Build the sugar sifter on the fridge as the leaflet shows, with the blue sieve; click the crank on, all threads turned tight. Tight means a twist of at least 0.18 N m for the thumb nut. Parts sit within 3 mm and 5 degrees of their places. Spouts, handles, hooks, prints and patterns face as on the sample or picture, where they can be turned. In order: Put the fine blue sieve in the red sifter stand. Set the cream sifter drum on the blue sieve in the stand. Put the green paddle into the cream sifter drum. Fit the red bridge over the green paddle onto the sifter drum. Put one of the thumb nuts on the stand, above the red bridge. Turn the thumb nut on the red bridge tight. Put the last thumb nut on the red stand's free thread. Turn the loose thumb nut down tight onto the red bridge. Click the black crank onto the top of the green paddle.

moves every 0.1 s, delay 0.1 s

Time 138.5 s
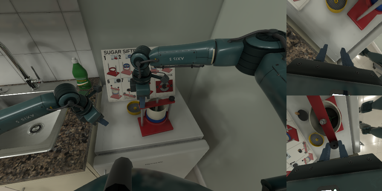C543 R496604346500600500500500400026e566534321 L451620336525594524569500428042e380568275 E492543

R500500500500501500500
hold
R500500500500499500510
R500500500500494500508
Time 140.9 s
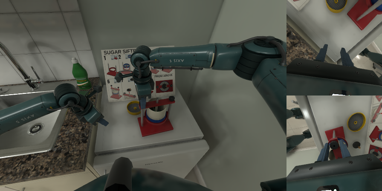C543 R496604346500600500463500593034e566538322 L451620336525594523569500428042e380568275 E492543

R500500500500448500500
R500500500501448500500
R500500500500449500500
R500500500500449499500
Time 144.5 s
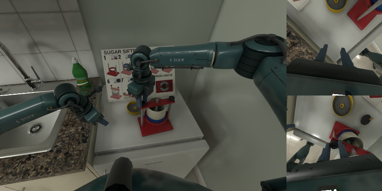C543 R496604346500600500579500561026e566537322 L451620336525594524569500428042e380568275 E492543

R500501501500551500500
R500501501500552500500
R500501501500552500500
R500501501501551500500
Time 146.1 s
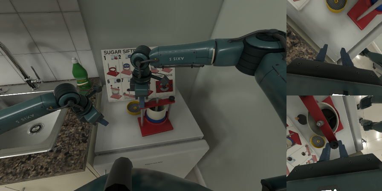C543 R496604346500600500497500400026e566534322 L451620336525594524569500428042e380568275 E492543

R500501500500486500508
R500501500500470500500
R500499500500456500500e500500500
R500499500500450500500
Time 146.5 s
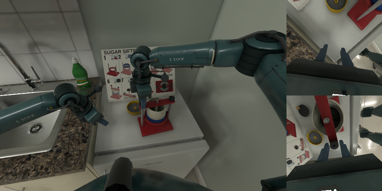C543 R496604346500600500539500408034e566535321 L451620336525594524569500428042e380568275 E492543

R500500500501448500500
R500500500500448500500
R500500500500449500500
R500500500500449500500
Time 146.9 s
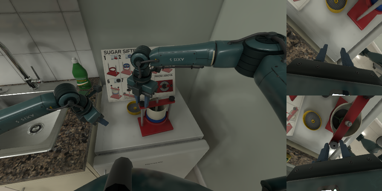C543 R496604346500600500588500453034e566536322 L451620336525594524569500428042e380568275 E492543

R500500500500448500500
R500500500500448500500e500500500
R500500500501449500500
R500500500501449500500
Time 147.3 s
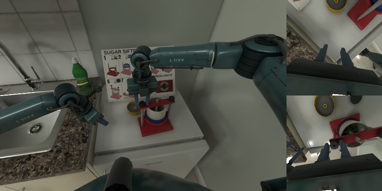C543 R496604346500600500593500538034e566537322 L451620336525594524569500428042e380568275 E492543

R500500500500449499500
R500500501500449499500
R500500500500448500500
R500499500500448500500
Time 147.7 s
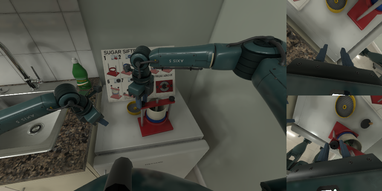C543 R496604346500600500539500592034e566538322 L451620336525594523569500428042e381568275 E492543

R500500500500449500500e499497500
R500500500500449500500
R500500500500449500500
R500500500500449500500
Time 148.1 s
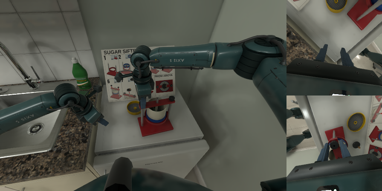C543 R496604346500600500463500593034e567538322 L451620336525594524569500428042e380568275 E492543

R500500500500448499500
R500500500500448499500
R500500500500449500500
R500500500500449500500
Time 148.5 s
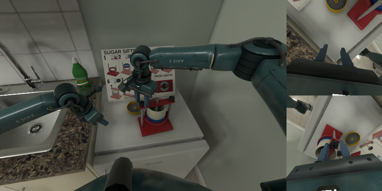C543 R496604346500600500408500540034e567539322 L451620336525594524569500428042e380568275 E492543

R500500500500449500500
R500500500500449500500
R500500500500448499500
R500500500500448499500e499498500
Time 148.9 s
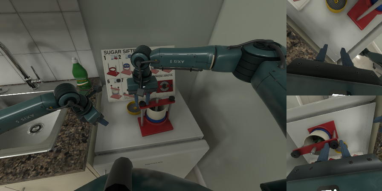C543 R496604346500600500407500464034e567540322 L451620336525594524569500428042e380568275 E492543

R500499500500450500500
R500499500500458500500
R500500500500467500500
R500500500500481500500
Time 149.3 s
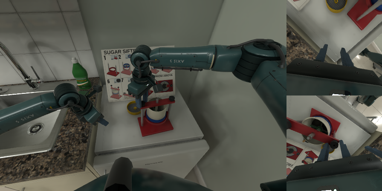C543 R496603346500600500447500415034e567540322 L451620336525594524569500428042e380568275 E492543

hold
R500500500
hold
R500500500500501500488
R500500500500506500500
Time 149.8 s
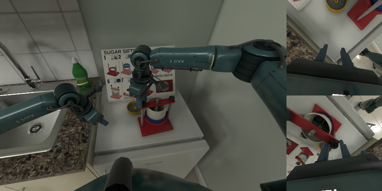C543 R496603346500600500451500413033e567540322 L451620336525594524569500428042e380568275 E492543

R500500500500513500500
R500500500500529500500
R500500500500544500500
R500500500500550500495
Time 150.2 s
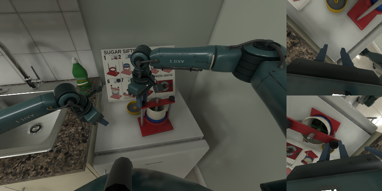C543 R496603346500600500432500426026e567540322 L451620336525594524569500428042e380568275 E492543

R500500500500551500500e499496500
R500500500500551500500
R500500500500551500500
R500500500500552501500
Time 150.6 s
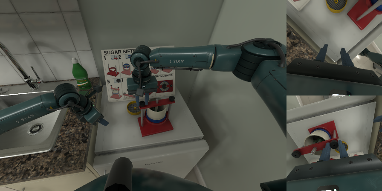C543 R496604346501600500400501494026e567539322 L451620336525594524569500428042e380568275 E492543

R500501500500551501500
R500501500500551500500
R500501500500552500500
R500501500500552500500e499497500
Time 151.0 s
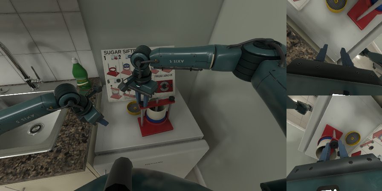C543 R496604346500600500431500573026e567539322 L451620336525594524569500428042e380568275 E492543

R500501500500551500500
R500501500500551500500
R500501500500552500500
R500501500500551501500
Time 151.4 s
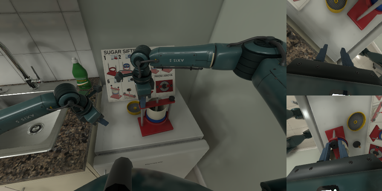C543 R496604346501600500493500600026e566538322 L451620336525594524569500428042e380568275 E492543

R500501500500551501500
R500501500500552500500e498494500
R500501500500552500500
R500501500500551500500
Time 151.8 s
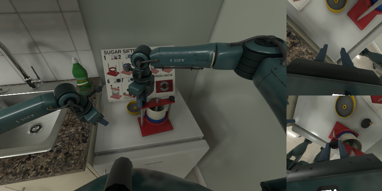C543 R496604346500600500572500569026e566536322 L451620336525594524569500428042e380568275 E492543

R500501500500551500500
R500501500500552500500
R500501500500552500500
R500501500500551500500
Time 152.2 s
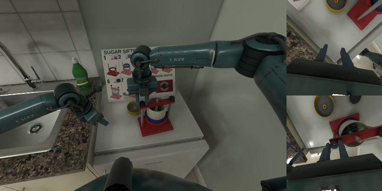C543 R496604346500600500600500498026e566536322 L451620336525594524569500428042e380568275 E492543

R500501500500551500500
R500501500500551501500
R500501500500552501500
R500501500500552500500
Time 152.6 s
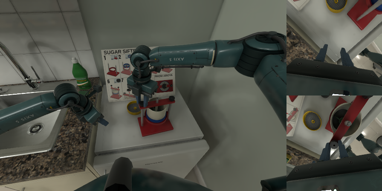C543 R496604346500600500570500429026e566535322 L451620336525594524569500428042e380568275 E492543

R500501500500550500500
R500501500500543500500e498496500
R500501500500533500500
R500501500500518500500
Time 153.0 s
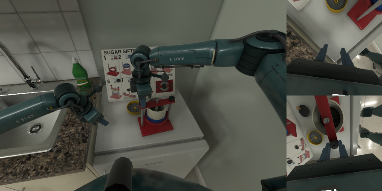C543 R496604346500600500508500400026e566534321 L451620336525594524569500428042e380568275 E492543

hold
hold
R500501500500494500510
R500501500500486500508
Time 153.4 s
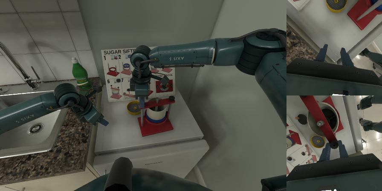C543 R496604346500600500499500400026e566534321 L451620336525594524569500428042e380568275 E492543

R500501500500470500500
R500500500500456500500
R500499500500450500500
R500499500500449500500
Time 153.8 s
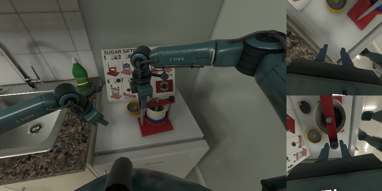C543 R496604346500600500548500412034e566535322 L451620336525594524569500428042e380568275 E492543

R500500501500449500500
R500500501500449500500e499498500
R500500500500448500500
R500499500501448500500
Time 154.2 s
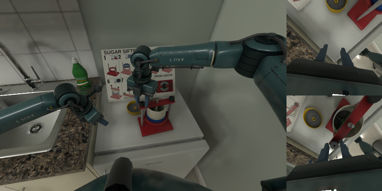C543 R496604346500600500596500471034e566535322 L451620336525594523569500428042e380568275 E492543

R500500500501449500500
R500500500500449500500
R500500500500449499500
R500500500500448499500
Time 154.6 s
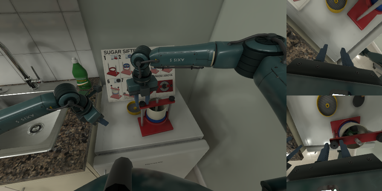C543 R496604346500600500588500547034e566537322 L451620336525594524569500428042e380568275 E492543

R500500500500448500500
R500500500500448500500
R500500500500449500500
R500500500500449500500e500499500
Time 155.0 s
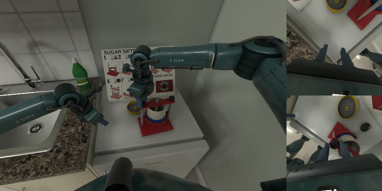C543 R496604346500600500530500596034e566538322 L451620336525594524569500428042e380568275 E492543

R500500500500449500500
R500500500500449500500
R500500500500449499500
R500500500500448499500
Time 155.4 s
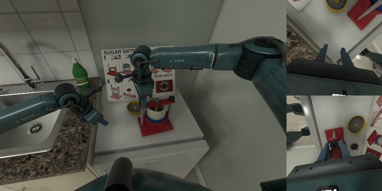C543 R496604346500600500454500589034e567539322 L451620336525594524569500428042e380568275 E492543

R500500500500448500500
R500500500500449500500
R500500500500449500500
R500500500500448500500e500499500
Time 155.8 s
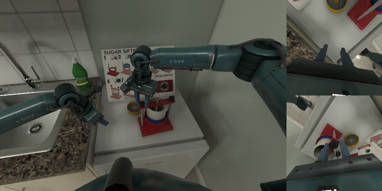C543 R496604346500600500405500531034e567540322 L451620336525594524569500428042e380568275 E492543

R500500500500449499500
R500499500500448499500
R500500500500448500500
R500500500500450500500
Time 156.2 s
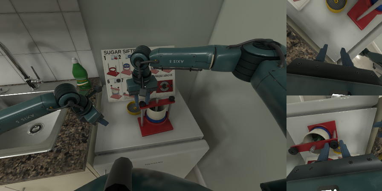C543 R496604346500600500411500455034e567540322 L451620336525594524569500428042e380568275 E492543

R500500500500458500500
R500500500500467500500
R500500500500481500500
hold
